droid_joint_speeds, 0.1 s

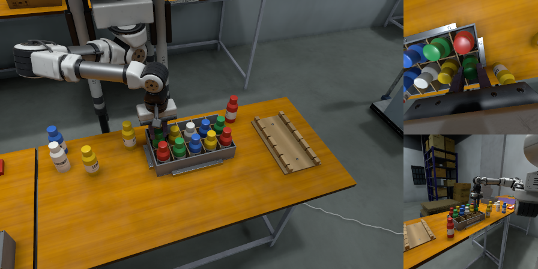R joints 65 108 -76 125 -67 91 63, 611 11 111, 0 0 -100, -1 -100 0, 27. Torso joints 595. Base. Camera 1255 -124 824, -62 28 -73, 34 94 6

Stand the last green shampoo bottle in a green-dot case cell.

[0.00, -0.01, -0.01, 0.00, 0.00, 0.00, 0.00, 0.63, -0.001, 0.000, 0.000, 0.00]
